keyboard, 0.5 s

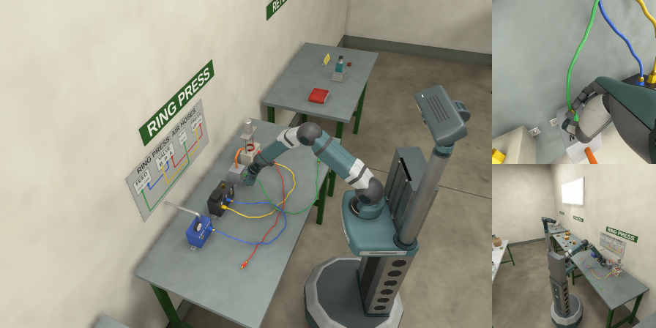R -90 1422 1370, -29 54 79, -28 74 -61, 2, tips 21 33 109, 19 55 107, 6 45 63. Base. Camera 1473, -5 70 72, 100 7 0

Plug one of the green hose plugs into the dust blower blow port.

> a3 r3 w2 x2
